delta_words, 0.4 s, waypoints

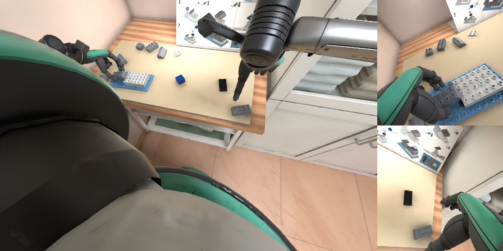R 139 306 281, 0 100 0, 56 0 83, 96, tips 15 -12 123, 21 106 124, 4 106 125, -13 107 122, -28 104 102. L -349 415 475, 24 97 -6, -23 0 -97, 44, tips 14 -18 125, 24 -76 126, 6 -76 125, -10 -41 66, -22 -39 59. Base. Camera 465, -7 90 44, 100 8 0

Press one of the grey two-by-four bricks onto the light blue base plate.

R right 1 down 1 away 1 L near 4 close 17t501491500i500511500m500509500r500500500l500500499 B500501500
